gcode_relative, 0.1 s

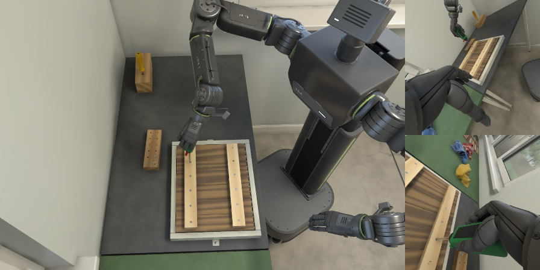R 526 -132 997, 13 -19 -97, 82 57 0, 37, tips 16 2 104, 20 51 107, 2 52 108, -12 52 103, -28 44 93. L 330 343 1018, 0 -1 -100, -50 87 -1, 81, tips 13 10 103, 18 -89 104, 3 -90 105, -11 -90 102, -24 -88 86. Base. Camera 808 406 1993, -29 -46 -84, -85 53 0

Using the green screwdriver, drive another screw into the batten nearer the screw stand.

T1 G91 G1 X0.0 Y0.1 Z-0.6 A0.0 B0.0 C0.0 S22.0
